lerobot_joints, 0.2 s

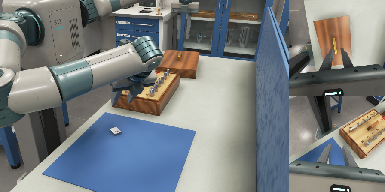R joints 81 53 -76 107 -55 93 -78, 462 -209 88, -47 41 -78, 70 71 -4, 45. L joints 112 65 -97 109 -77 99 -39, 531 402 164, 0 0 -100, 99 11 0, 32. Torso joints 636. Base. Camera 788 -891 484, -30 84 -45, 94 34 0
{"right_j1.pos": 80.8, "right_j2.pos": 52.9, "right_j3.pos": -76.4, "right_j4.pos": 106.6, "right_j5.pos": -55.1, "right_j6.pos": 93.3, "right_j7.pos": -78.1, "right_grip.pos": 35, "left_j1.pos": 111.8, "left_j2.pos": 64.7, "left_j3.pos": -96.8, "left_j4.pos": 108.9, "left_j5.pos": -77.0, "left_j6.pos": 99.0, "left_j7.pos": -39.0, "left_grip.pos": 25, "t1.pos": 635.9, "forward.pos": 0.0, "left.pos": 0.0, "turn_left.pos": 0.0}

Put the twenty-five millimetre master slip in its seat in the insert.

{"right_j1.pos": 77.1, "right_j2.pos": 54.0, "right_j3.pos": -75.5, "right_j4.pos": 98.5, "right_j5.pos": -52.4, "right_j6.pos": 100.6, "right_j7.pos": -93.2, "right_grip.pos": 35, "left_j1.pos": 111.8, "left_j2.pos": 64.6, "left_j3.pos": -96.8, "left_j4.pos": 108.8, "left_j5.pos": -77.0, "left_j6.pos": 99.1, "left_j7.pos": -39.0, "left_grip.pos": 25, "t1.pos": 635.9, "forward.pos": 0.0, "left.pos": 0.0, "turn_left.pos": 0.0}
